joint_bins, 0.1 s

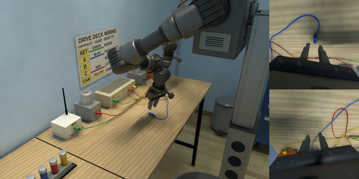R joints 66 39 -97 106 -69 -29 139, 443 -248 111, 10 2 -100, -25 97 -1, 30. L joints 58 18 -111 113 -65 -56 161, 349 106 62, 28 -9 -96, 31 95 0, 30. Torso joints 932. Base. Camera -165 1094 681, 49 -76 -42, -84 -54 0

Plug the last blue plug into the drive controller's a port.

128 129 123 145 124 120 132 69 128 129 128 128 130 128 126 69 128 128 128 128
